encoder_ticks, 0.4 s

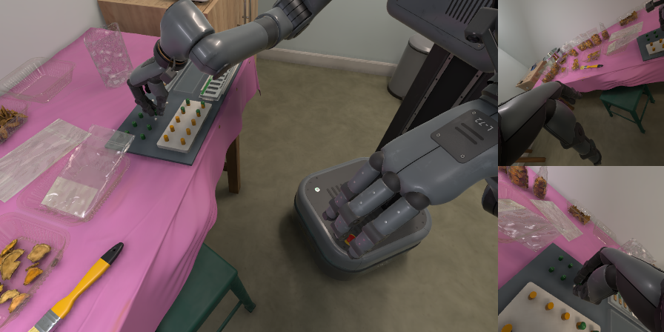R joints 35 20 -32 85 0 -91 71, 664 -182 784, 1 -1 -100, 81 -59 1, 2, tips 17 37 124, 24 56 125, 6 56 125, -13 40 63. L joints 10 19 3 144 19 -115 17, 449 274 935, 0 0 -100, -100 0 0, 96, tips 17 13 122, 29 -106 123, 6 -107 125, -18 -107 121. Torso joints 556. Camera 652 367 1206, -24 -58 -78, -93 37 1
2449,2281,1683,3014,2052,1010,2855,2,17,37,124,24,56,125,6,56,125,-13,40,63,2167,2268,2081,3684,2262,736,2244,96,17,13,122,29,-106,123,6,-107,125,-18,-107,121,556

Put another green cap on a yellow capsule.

2392,2253,1654,3149,1999,906,2881,0,17,41,122,24,53,125,6,55,124,-13,40,63,2168,2268,2081,3683,2262,736,2244,96,17,13,122,29,-106,123,6,-107,125,-18,-107,121,556
